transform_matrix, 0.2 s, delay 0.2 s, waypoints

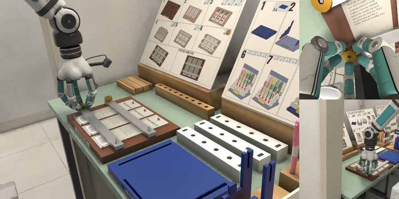R 422 5 51, 0 -1 -100, -97 -24 0, 30, tips 0 -22 146, 21 -7 146, 14 19 147, -13 19 146, -21 -7 146. Base. Camera 205 -822 392, 45 81 -39, 85 -52 -9
matrix: 0.239 -0.971 0.004 0.422 -0.971 -0.239 -0.006 0.005 0.007 -0.002 -1.000 0.051; gripper: 0.030; thumb: 0.000 -0.022 0.146; index: 0.021 -0.007 0.146; middle: 0.014 0.019 0.147; ring: -0.013 0.019 0.146; little: -0.021 -0.007 0.146
base: 0.000 0.000 0.000

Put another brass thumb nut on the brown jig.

matrix: 0.239 -0.971 0.004 0.422 -0.971 -0.239 -0.006 0.005 0.007 -0.002 -1.000 0.076; thumb: 0.000 -0.023 0.145; middle: 0.014 0.019 0.146
base: 0.000 0.000 0.001
